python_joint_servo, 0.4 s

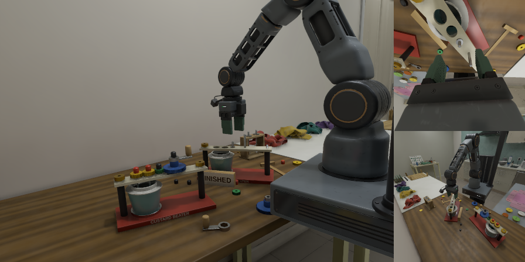R joints 4 17 116 0 48 -7, 454 -28 188, -1 1 -100, 4 -100 -1, 62. Torso joints 576. Base. Camera -107 691 365, 71 -68 -19, -70 -71 -6
arm.servo_j([0.073, 0.294, 2.026, 0.006, 0.832, -0.115])
arm.gripper.move(0.062)
torso.move(0.576)
base.move(0.000, 0.000, 0.000)

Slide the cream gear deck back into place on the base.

arm.servo_j([0.078, 0.329, 2.029, 0.003, 0.789, -0.425])
